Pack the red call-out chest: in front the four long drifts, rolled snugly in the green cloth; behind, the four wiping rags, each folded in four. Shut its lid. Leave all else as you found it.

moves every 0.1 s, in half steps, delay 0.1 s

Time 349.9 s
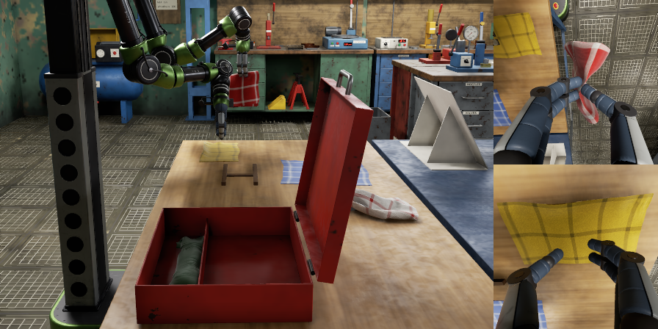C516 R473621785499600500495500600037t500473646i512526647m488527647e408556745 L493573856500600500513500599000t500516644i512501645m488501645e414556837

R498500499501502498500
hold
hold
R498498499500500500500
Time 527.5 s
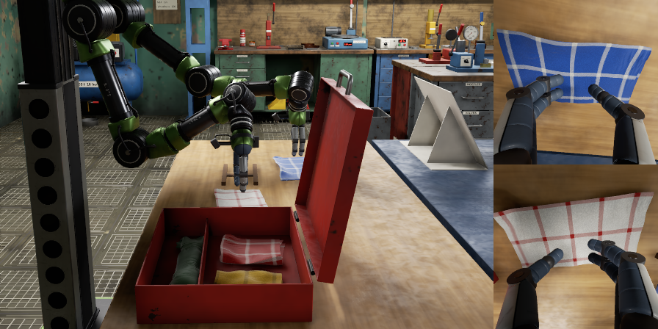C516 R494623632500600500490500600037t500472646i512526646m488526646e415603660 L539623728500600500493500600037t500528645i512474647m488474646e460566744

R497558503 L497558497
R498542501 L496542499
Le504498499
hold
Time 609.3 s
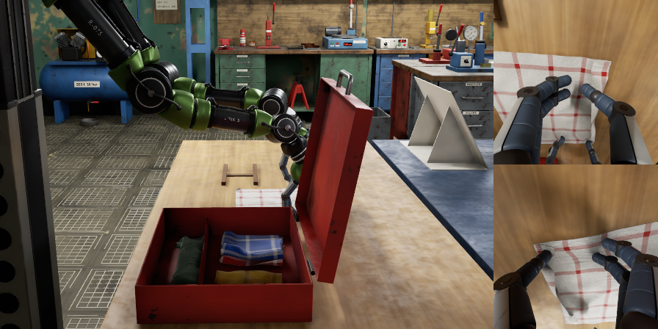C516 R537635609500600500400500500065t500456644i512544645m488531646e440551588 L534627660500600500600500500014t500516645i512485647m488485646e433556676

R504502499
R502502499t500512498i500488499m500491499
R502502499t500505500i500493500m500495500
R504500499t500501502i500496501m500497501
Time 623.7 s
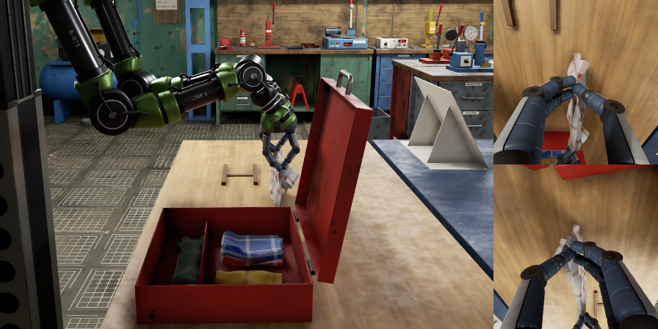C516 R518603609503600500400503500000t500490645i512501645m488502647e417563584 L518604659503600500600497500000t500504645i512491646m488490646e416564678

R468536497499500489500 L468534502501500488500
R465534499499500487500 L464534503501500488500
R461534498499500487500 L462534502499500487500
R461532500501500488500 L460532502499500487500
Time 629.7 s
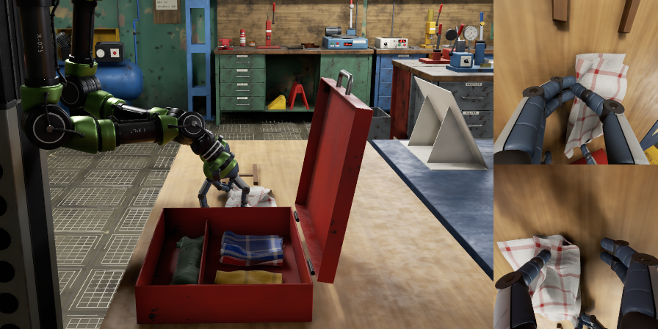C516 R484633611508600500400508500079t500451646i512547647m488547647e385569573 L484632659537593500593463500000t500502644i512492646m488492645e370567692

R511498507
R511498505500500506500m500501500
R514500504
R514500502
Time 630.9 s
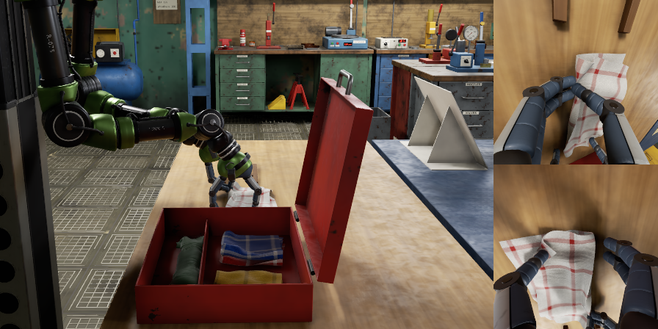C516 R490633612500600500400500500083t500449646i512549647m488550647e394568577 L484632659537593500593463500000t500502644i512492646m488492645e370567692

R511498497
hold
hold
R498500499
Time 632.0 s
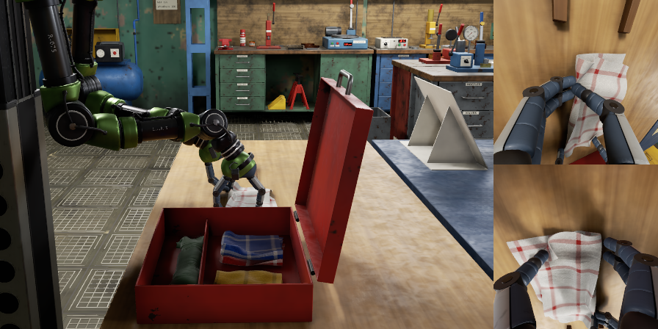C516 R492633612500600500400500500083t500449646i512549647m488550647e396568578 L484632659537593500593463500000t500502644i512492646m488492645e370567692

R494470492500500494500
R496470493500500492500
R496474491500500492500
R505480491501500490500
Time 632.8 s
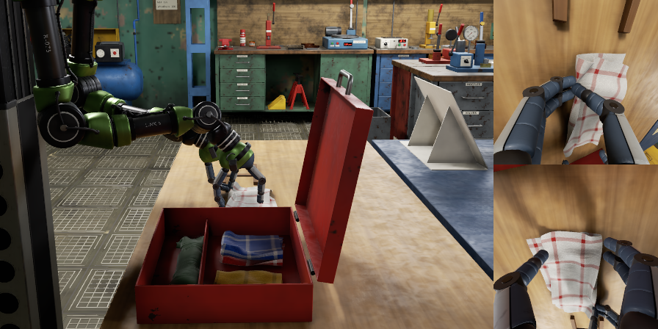C516 R494626609509600499400509500083t500449646i512549647m488550647e391568576 L484632659537593500593463500000t500502644i512492646m488492645e370567692

R534494491500500492500
R531502492500500494500
R531508494
R526514495
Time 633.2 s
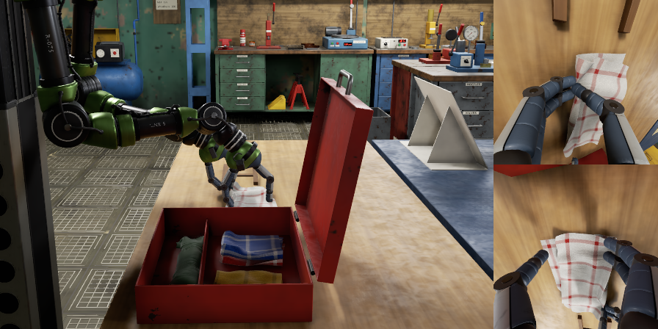C516 R500625607514599500401514500083t500449646i512549647m488550647e394568577 L484632659537593500593463500000t500502644i512492646m488492645e370567692

R522518496
R515522498
R509526498
R506524500
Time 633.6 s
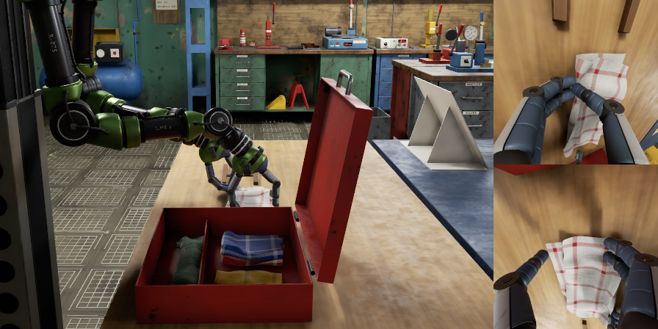C516 R504629607514599500401514500083t500449646i512549647m488550647e397568578 L484632659537593500593463500000t500502644i512492646m488492645e370567692

R502520501
R500512500
R498506499
hold
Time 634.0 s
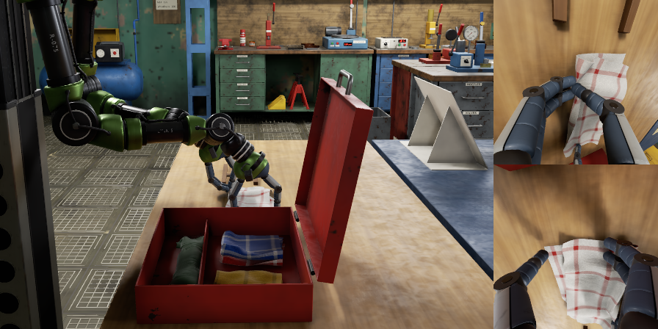C516 R505632607514599500401514500083t500449646i512549647m488550647e398568578 L484632659537593500593463500000t500502644i512492646m488492645e370567692

hold
hold
R502500501
R504498499
R510498501
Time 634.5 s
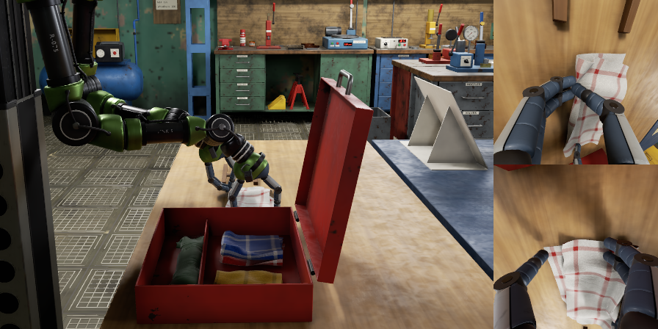C516 R505632607514599500401514500083t500449646i512549647m488550647e398568578 L484632659537593500593463500000t500502644i512492646m488492645e370567692

R513498499
R516498500
R517498498
R516498500
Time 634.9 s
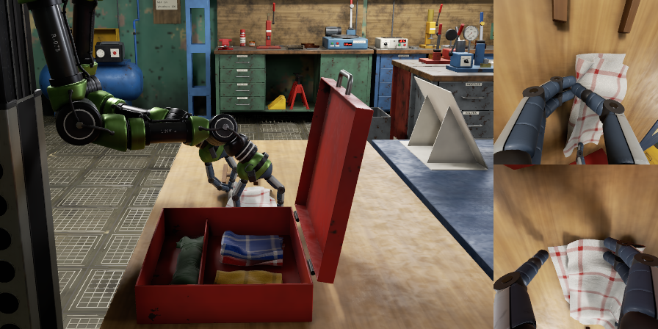C516 R507632607514599500401514500083t500449646i512549647m488550647e400568579 L484632659537593500593463500000t500502644i512492646m488492645e370567692

R516498500
R516498500
R517498498
R515498500
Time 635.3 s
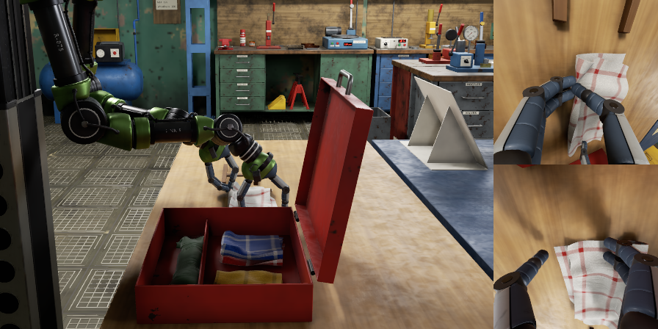C516 R510632607514599500401514500083t500449646i512549647m488550647e403567580 L484632659537593500593463500000t500502644i512492646m488492645e370567692

R511498499
hold
hold
hold
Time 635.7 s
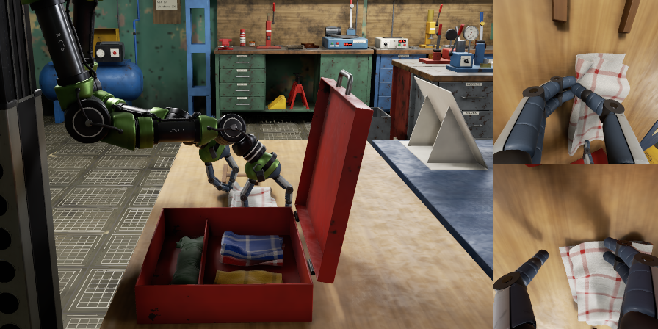C516 R512632606514599500401514500083t500449646i512549647m488550647e405567580 L484632659537593500593463500000t500502644i512492646m488492645e370567692

R502500501
R506500502
R512500503
R515498504
R517498505
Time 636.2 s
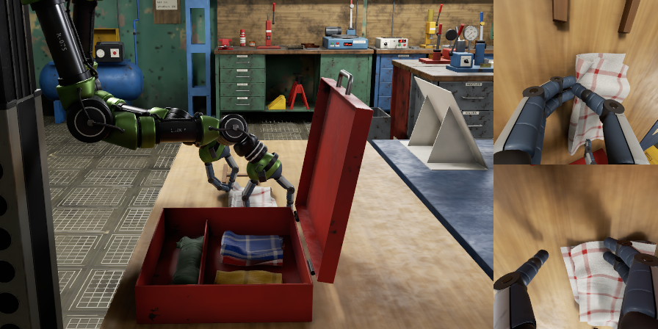C516 R513632607514599500401514500083t500449646i512549647m488550647e406566581 L484632659537593500593463500000t500502644i512492646m488492645e370567692

R517498505
R517498505
R517498505
R514500504
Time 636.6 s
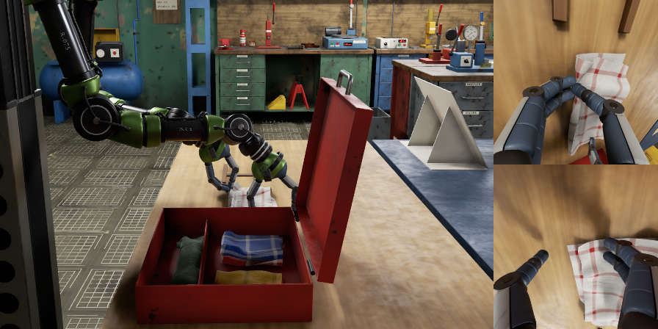C516 R516632608514599500401514500083t500449646i512549647m488550647e409566582 L484632659537593500593463500000t500502644i512492646m488492645e370567692

R510500503
R508498502
hold
R500498500
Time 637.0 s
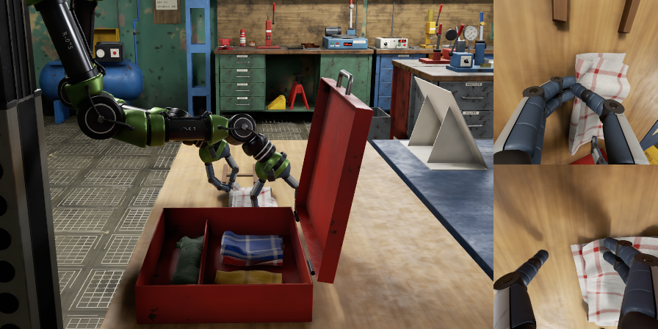C516 R518632608514599500401514500083t500449646i512550647m488550647e412565582 L484632659537593500593463500000t500502644i512492646m488492645e370567692

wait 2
R498496499 Lt500489494i500510496m500507497
R498490499t500505500i500496500m500496500 Lt500500498i500502498m500500499
R498484499t500502500i500497500m500497500 Lt500513501i500493500m500492501
R498478499t500504500i500497500m500497500 Lt500517501i500489500m500489501
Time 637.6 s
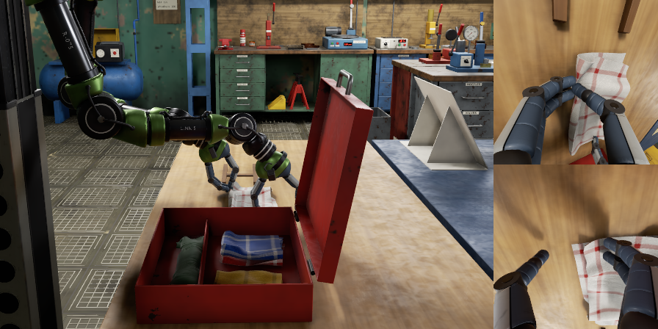C516 R518632608514599500401514500080t500451646i512548647m488548647e412565582 L484632659537593500593463500000t500503644i512492646m488491645e370567692

R498472499t500511500i500492500m500492500 L498498499t500517502
R498466499t500503500i500498500m500498500 Lt500509501i500494501
R498462499t500498500i500501500m500501500 L496496501t500503500
R498458499m500503500 L492496500
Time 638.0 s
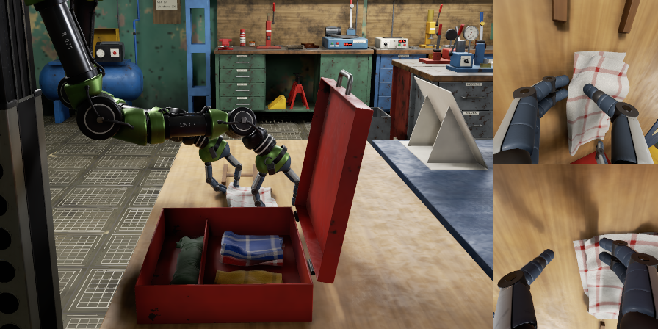C516 R518627608514599500401514500069t500457646i512543647m488543647e411565582 L484632659537593500593463500022t500520646i512481646m488481646e370567692

R498454499 L484496500
R498454499 L477496500
R498452499 L473494501499500502500
R498454499 L471492500500500506500
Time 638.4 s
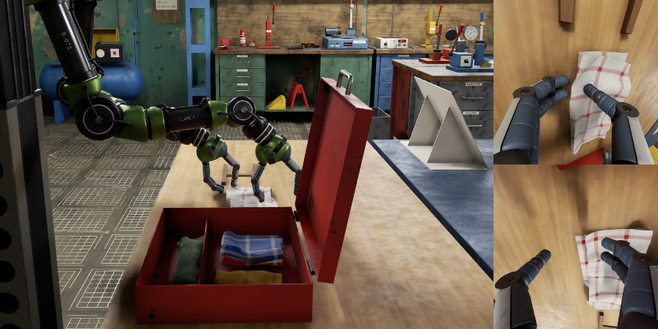C516 R518620608514599500401514500076t500453646i512546647m488546647e411565582 L482632659537593500593463500022t500520645i512481647m488481646e368566693

R498466499
hold
L494498498
hold
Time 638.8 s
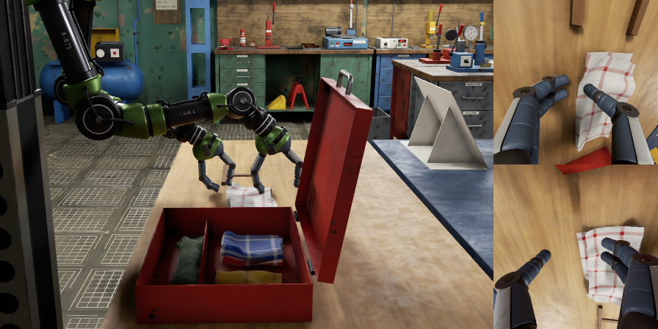C516 R518615608514599500401514500076t500453646i512546647m488546647e411565582 L479631660534594500594466500022t500520645i512481647m488481646e366566694

hold
hold
R495498503500508500500 L497492503499500502500
R490498508501516502500 L498484506501500504500
R484496512501528504500 L500474515500500508500
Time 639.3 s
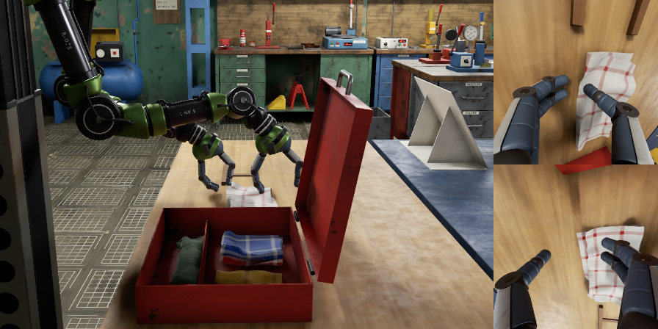C516 R518615608514599500401514502076t500453646i512546647m488546647e411565582 L479630660534594500594466500022t500520645i512481647m488481646e366566694

R481496518500536506500 L501466519501500511500
R480494519500542506500 L501460525499500512500
R479496523500546506500 L502460530500500515500
R479496523501548504500 L503460534498496514500
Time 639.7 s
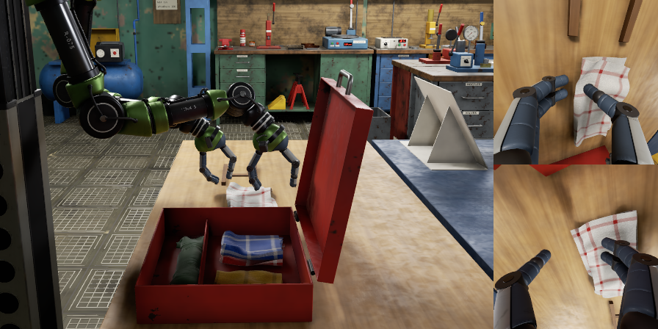C516 R516615611510599498403511521076t500453646i512546647m488546647e412565584 L479625663528596500596472500022t500520645i512481647m488481646e366566693

R479498525501548504500 L507458537499492512500
R481498526503546503500 L509456544499486510500
R481498526503546503500 L512456549499484510500
R480500528503546503500 L514456554499482510500
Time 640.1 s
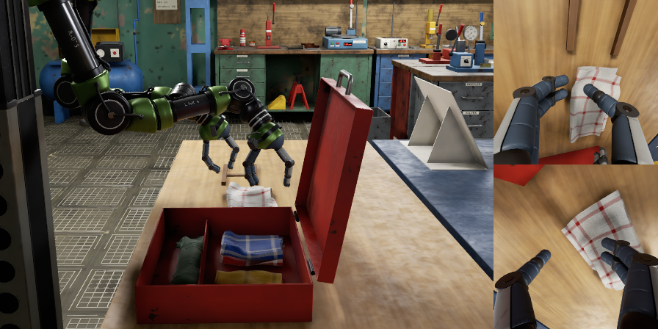C516 R512615615507600497412508546076t500453646i512546647m488546647e414564587 L480619669522598500598478505022t500520645i512481647m488481646e367566690

R481498530501546502500 L516456556499482510500
R481500532501546504500 L517458559499482510500
R481500532501546504500 L519460559500482508500
R481500532503546505500 L519466559499480510500
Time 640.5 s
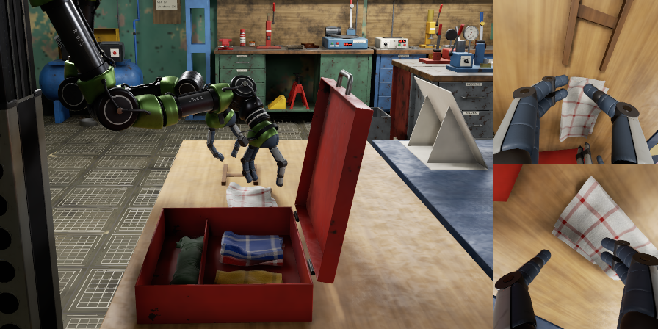C516 R510615620505600496426506567076t500453646i512546647m488546647e418562591 L483612678516599501598484515022t500520645i512481647m488481646e371567687

R479500532503548503500 L520468557499480510500
R479500532503548503500 L521474553499480510500
R479500532502546501500 L522476549500482508500
R479502532502546501500 L523480546500482508500
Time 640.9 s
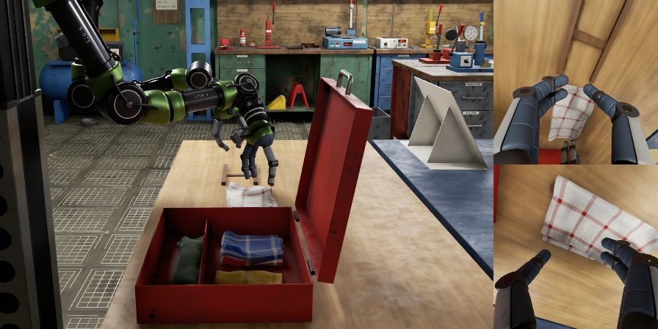C516 R506615625502600497447504584076t500453646i512546647m488546647e422559596 L486608688510599502596490526022t500520645i512481647m488481646e377568685

R478502534502546501500 L523482544498482508500
R477504533503546503500 L526484540498482508500
R476504535503546503500 L529486539498480508500
R476506535503546503500 L529488537498480508500
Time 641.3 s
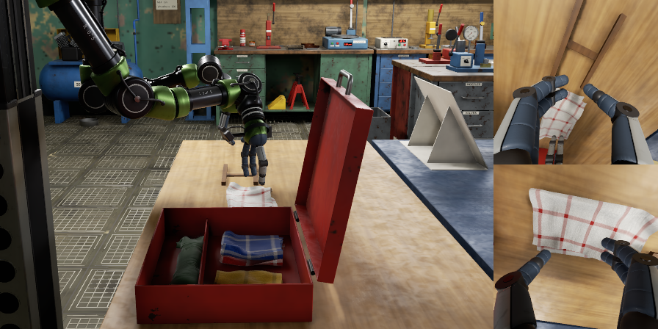C516 R503616631501600498470502595076t500453646i512546647m488546647e425557600 L490605695506600501593494535022t500520645i512481647m488481646e385569685

R476506535502546501500 L530490535498482508500
R479504530502540501500 L525492530498484508500
R483502524502532501500 L521496522498488506500
R488500513 L511496513499492504500
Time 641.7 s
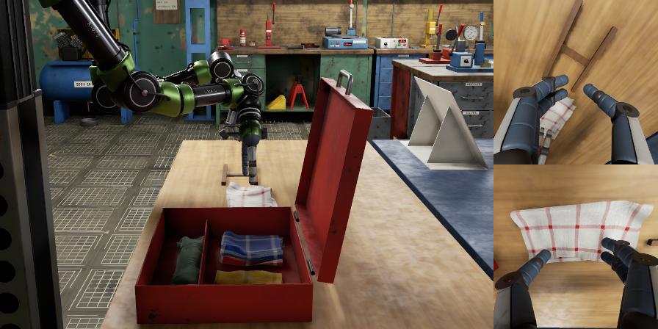C516 R500617637500600499494501600076t500453646i512546647m488546647e428554604 L495604701501600500590499544022t500520645i512481647m488481646e394568685

R492500506502510501500
hold
L499498498
hold
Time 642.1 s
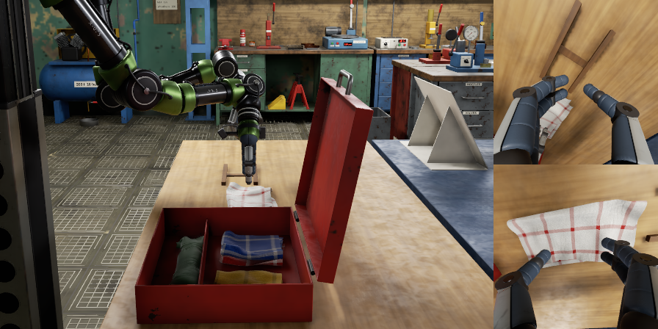C516 R499617638500600500500500600076t500453646i512546647m488546647e429553605 L496603702500600500588500547022t500520645i512481647m488481646e397568686

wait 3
L497498497
L497498495
hold
L499498498
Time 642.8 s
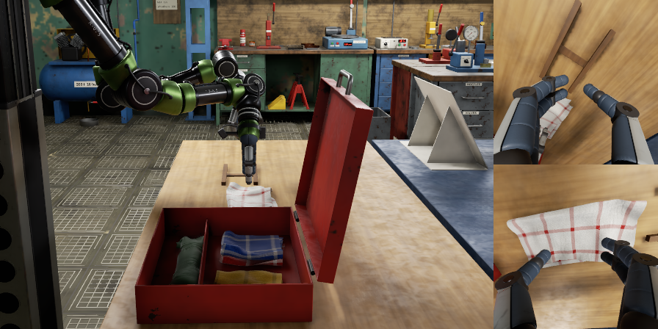C516 R499617638500600500500500600076t500453646i512546647m488546647e429553605 L497604702500600500588500547022t500520645i512481647m488481646e397568686

hold
hold
R492506498
R484512500500498500500
R475524499
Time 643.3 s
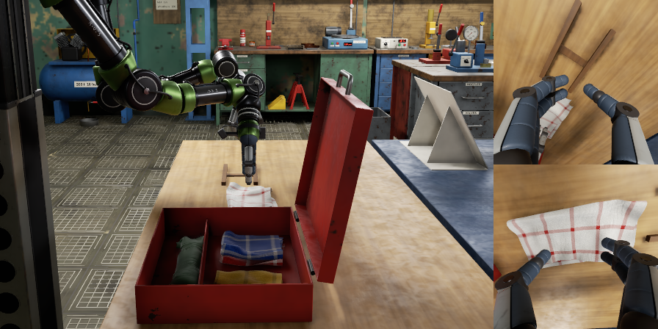C516 R499618638500600500500500600076t500453646i512546647m488546647e429553605 L497604702500600500588500547022t500520645i512481647m488481646e397568686

R471532500500496500500
R471540500
R473544499500496500500
R479544501
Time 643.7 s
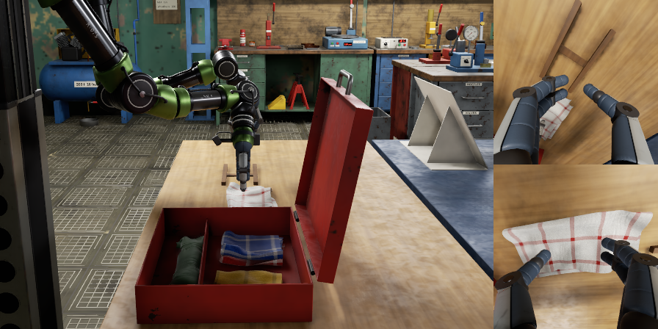C516 R495623638500600499499501600076t500453646i512546647m488546647e427554604 L497603702500600500588500547022t500520645i512481647m488481646e397568686

R484546500
R488540499
R492534498
R495520496
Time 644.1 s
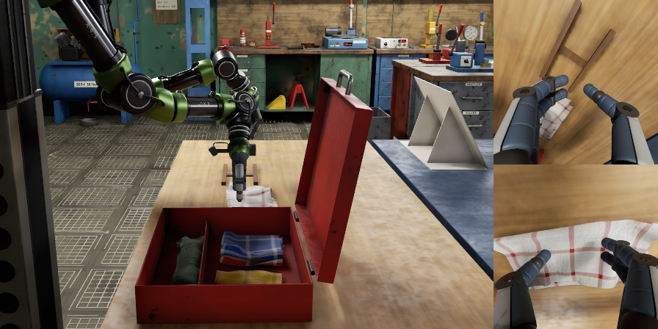C516 R492630639500600499497501600076t500453646i512546647m488546647e425555605 L497604702500600500588500547022t500520645i512481647m488481646e397568686

hold
hold
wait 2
R498500499
R498504499
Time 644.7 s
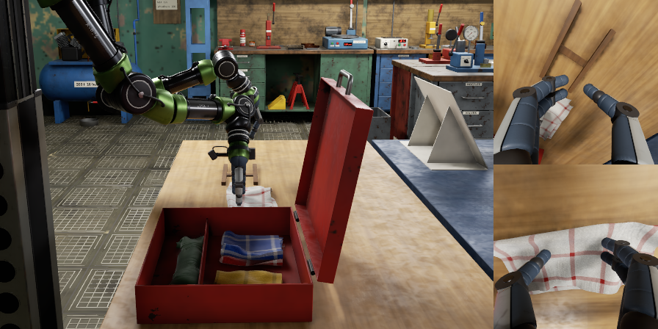C516 R492632638500600499498501600076t500453646i512546647m488546647e426555605 L497604702500600500588500547022t500520645i512481647m488481646e397568686

R498508499
R499510498
R499510498
R499510498
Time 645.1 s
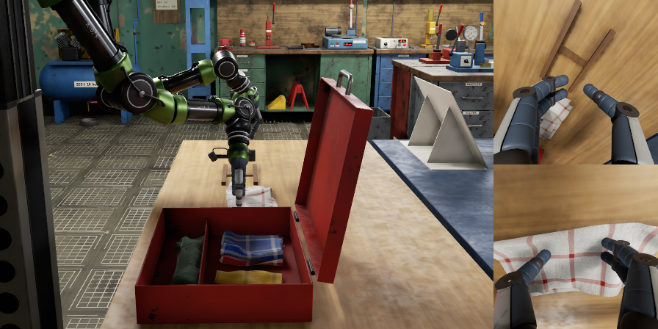C516 R492634639500600499497501600076t500453646i512546647m488546647e426555605 L497604702500600500588500547022t500520645i512481647m488481646e397568686

R498510499
R498508499
hold
hold
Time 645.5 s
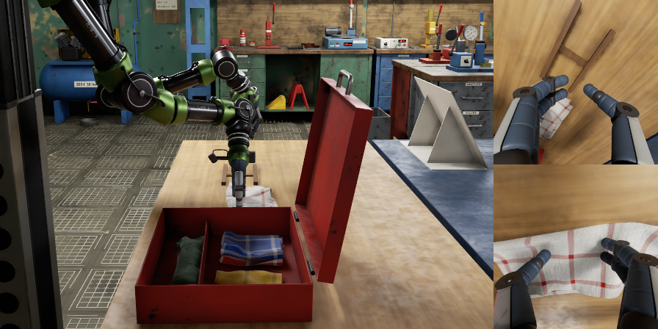C516 R492635639500600500497500600075t500453646i512545647m488545647e426554605 L496603702500600500588500547022t500520645i512481647m488481646e397568686

Ri500501500
hold
Rm500502500
Rt500501499
Rt500508499i500492500m500492500
Rt500512500i500488500m500488500
Rt500513500i500488500m500488500
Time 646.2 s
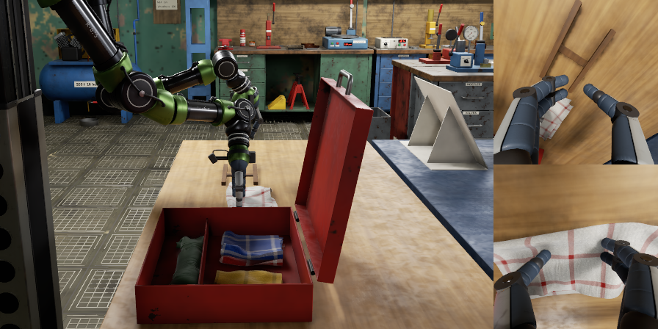C516 R492635639500600501497499600074t500454645i512545646m488545646e426554605 L497603702500600500588500547022t500520645i512481647m488481646e397568686

Rt500512500i500488500m500488500
Rt500512500i500488500m500488500
Rt500512500i500488500m500488500
Rt500512500i500489500m500489500
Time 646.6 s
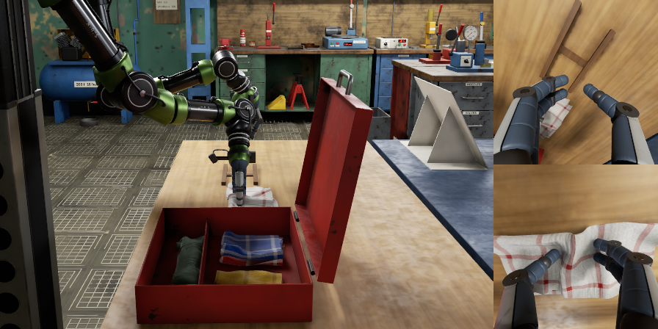C516 R492635639500600500497500600047t500469645i512533646m488533646e426554605 L497604702500600500588500547022t500520645i512481647m488481646e397568686

Rt500507500i500489500m500489500
Rt500505500i500494500m500491500
Rt500504500i500496500m500496500
Ri500496500m500496500
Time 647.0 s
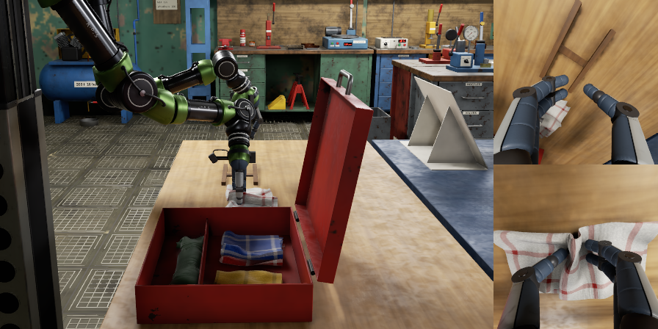C516 R492635639500600500498500600025t500479645i512521646m488521646e427554605 L497603702500600500588500547022t500520645i512481647m488481646e397568686

R495506495500500500500t500505498m500497499
Rt500511496i500492498m500492498
Rt500515494i500489497m500489497
Rm500490497
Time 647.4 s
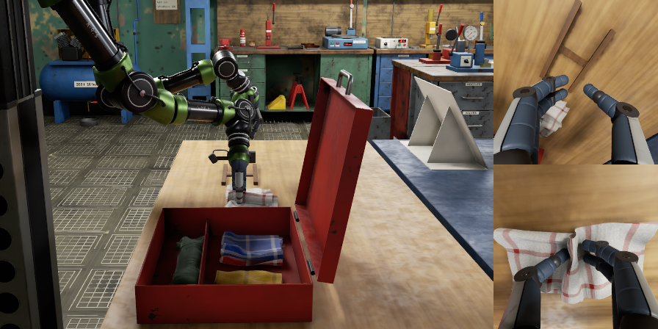C516 R492635639500600500497500600014t500485644i512516645m488517645e426554605 L497604702500600500588500547022t500520645i512481647m488481646e397568686

Rt500506498m500494499
R497502497t500501500i500498500m500497500
Rt500499502i500500501m500499501
Rt500498502i500501501m500501501
Rt500498502
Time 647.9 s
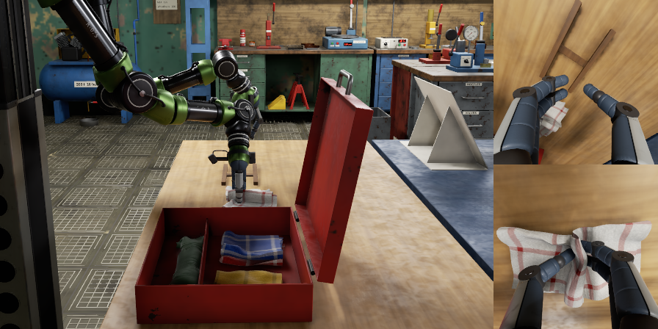C516 R492635639500600500497500600004t500490643i512511645m488511645e426554605 L497603702500600500588500547022t500520645i512481647m488481646e397568686

Rt500498501i500502501
Rt500498501m500502501
hold
Rt500498501i500503501
Rt500497501m500503501
hold
Ri500503502
hold
hold
Rt500498501
hold
Rm500502501
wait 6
R497500497t500497501i500504501m500503501
R497496497t500492501i500508501m500507501
R497492497t500487501i500512501m500511501
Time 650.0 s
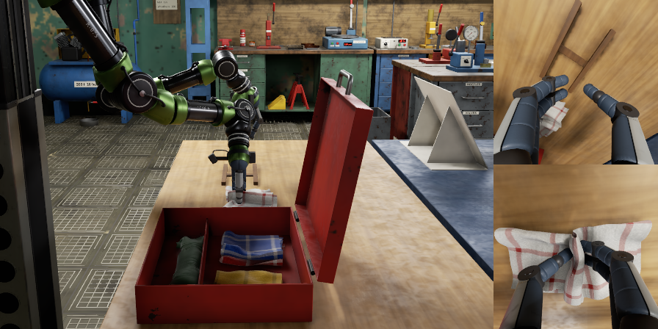C516 R492635639500600500498500600009t500487645i512513645m488514645e426554605 L497604702500600500588500547022t500520645i512481647m488481646e397568686

R499490498t500487501i500512501m500511501
Ri500510501m500509501
R501494498i500505500m500504500
R504496499t500499500i500502500m500502500
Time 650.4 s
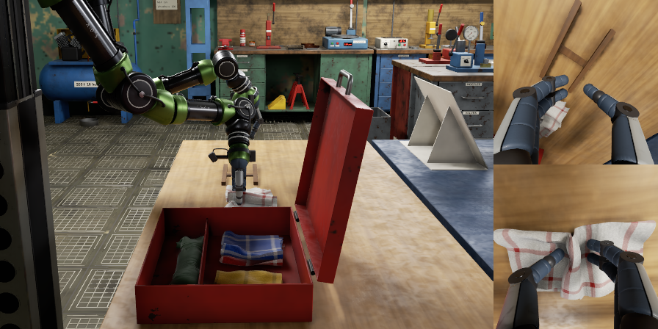C516 R492634639500600500498500600035t500473646i512525647m488525647e426555605 L497604702500600500588500547022t500520645i512481647m488481646e397568686

R509496498
R517498498
R523498498
R527498499
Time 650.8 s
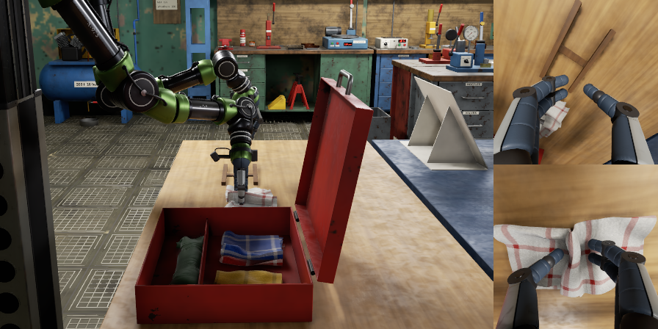C516 R494633639500600500497500600036t500473646i512526646m488526646e427554605 L497603702500600500588500547022t500520645i512481647m488481646e397568686

R527498499
R525498501
R519502499
R513504499
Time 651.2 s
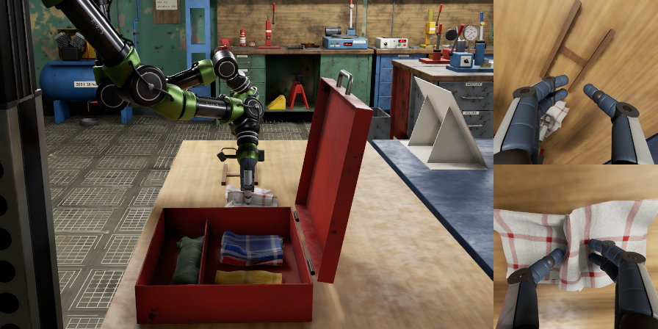C516 R499633639500600500497500600036t500473646i512526646m488526646e432551607 L497604702500600500588500547022t500520645i512481647m488481646e397568686

R507508498
R502508499
R501508498
R499506498
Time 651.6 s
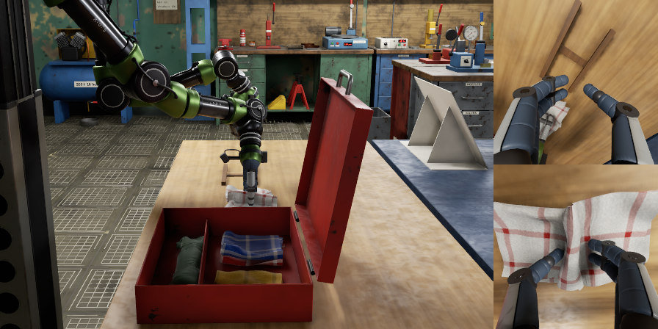C516 R500635639500600500498500600036t500473646i512526646m488526646e434548609 L497603702500600500588500547022t500520645i512481647m488481646e397568686

hold
hold
hold
Rt500505500i500496501m500496501
hold
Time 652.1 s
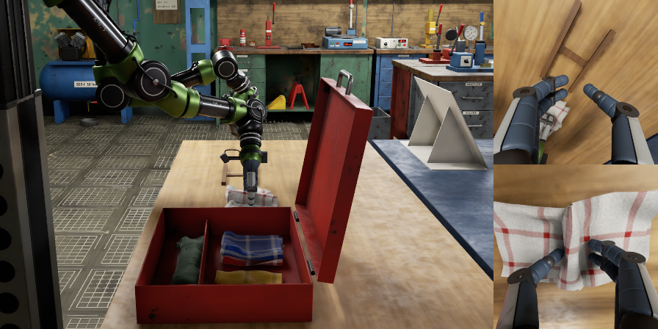C516 R500635639500600500498500600036t500473646i512526646m488526646e435548609 L497603702500600500588500547022t500520645i512481647m488481646e397568686

Rt500505500m500496500
Rt500505500i500495500m500495500
Rt500505500i500495500m500495500
Rt500505500i500495500m500495500
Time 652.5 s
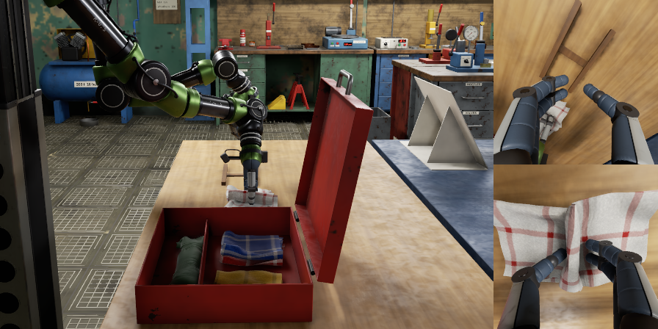C516 R501635639500600500497500600025t500479646i512522647m488521646e435548609 L497604702500600500588500547022t500520645i512481647m488481646e397568686

Rt500505500i500495500m500495500
Rt500505500i500495500m500495500
Rt500505500m500495500
Rt500505500i500496500m500496500
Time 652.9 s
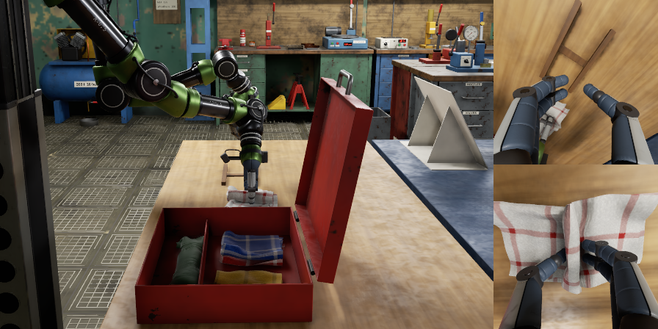C516 R501635639500600500498500600014t500485645i512517646m488516646e435548609 L497603702500600500588500547022t500520645i512481647m488481646e397568686

Rt500505500i500496500m500496500
Rt500505500i500496500m500496500
Rt500505500i500496500m500496500
Rt500505500i500496500m500496500
